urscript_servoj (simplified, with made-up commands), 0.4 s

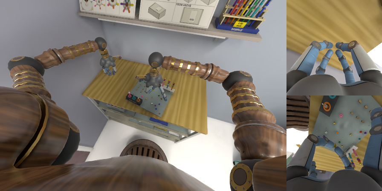R joints 24 76 -90 112 76 -95 121, 557 33 1002, 1 -1 -100, 84 -54 1, 8, tips 0 -13 163, 132 0 168, 0 14 163, -132 0 168. L joints 61 84 -99 89 84 -81 101, 715 444 961, 0 0 -100, -32 -95 0, 19, tips 0 20 179, 20 0 179, 0 -19 179, -19 0 179. Torso joints 389. Base. Camera 106 16 1619, 53 10 -84, 19 -98 0
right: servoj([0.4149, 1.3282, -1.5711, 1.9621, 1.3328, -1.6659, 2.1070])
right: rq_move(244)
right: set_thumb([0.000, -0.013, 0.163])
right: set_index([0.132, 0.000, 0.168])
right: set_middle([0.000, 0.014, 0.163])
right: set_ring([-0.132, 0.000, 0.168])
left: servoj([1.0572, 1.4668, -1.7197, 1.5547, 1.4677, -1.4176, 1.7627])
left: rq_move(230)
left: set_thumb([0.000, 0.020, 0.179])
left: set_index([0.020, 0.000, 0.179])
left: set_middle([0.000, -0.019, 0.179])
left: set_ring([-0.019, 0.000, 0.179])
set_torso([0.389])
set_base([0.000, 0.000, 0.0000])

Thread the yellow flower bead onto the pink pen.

right: servoj([0.1471, 1.3330, -1.5210, 1.7919, 1.3394, -1.6695, 2.2497])
right: rq_move(255)
right: set_thumb([0.000, -0.012, 0.161])
right: set_index([0.131, 0.000, 0.168])
right: set_middle([0.000, 0.012, 0.161])
right: set_ring([-0.131, 0.000, 0.169])
left: servoj([1.0574, 1.4667, -1.7200, 1.5567, 1.4667, -1.4171, 1.7645])
left: set_ring([-0.020, 0.000, 0.179])
set_base([0.000, 0.000, -0.0001])
